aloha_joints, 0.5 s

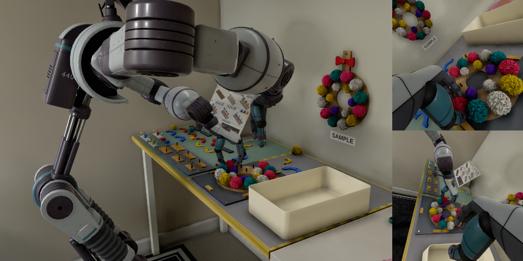R joints 65 104 -53 132 116 -45 -41, 439 -380 257, 0 0 -100, 50 86 0, 49, tips 21 23 153, 33 93 154, 9 93 154. L joints 80 34 -89 126 24 -74 65, 520 -65 49, 0 1 -100, -87 50 0, 30, tips 21 -32 153, 35 -83 154, 9 -83 154. Torso joints 481. Base. Camera -213 -1273 620, 42 86 -29, 89 -45 -5
[1.394, 0.599, -1.560, 2.197, 0.424, -1.300, 1.142, 0.26, 0.021, -0.032, 0.153, 0.035, -0.083, 0.154, 0.009, -0.083, 0.154, 1.131, 1.819, -0.921, 2.300, 2.024, -0.784, -0.722, 0.42, 0.021, 0.023, 0.153, 0.033, 0.093, 0.154, 0.009, 0.093, 0.154, 0.481, 0.000, 0.000, 0.000]

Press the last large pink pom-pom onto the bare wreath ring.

[1.390, 0.601, -1.561, 2.197, 0.417, -1.296, 1.143, 0.36, 0.021, -0.025, 0.153, 0.034, -0.090, 0.155, 0.009, -0.090, 0.154, 1.131, 1.818, -0.921, 2.300, 2.023, -0.784, -0.722, 0.41, 0.022, 0.024, 0.153, 0.033, 0.092, 0.154, 0.009, 0.092, 0.154, 0.481, 0.000, 0.000, 0.000]
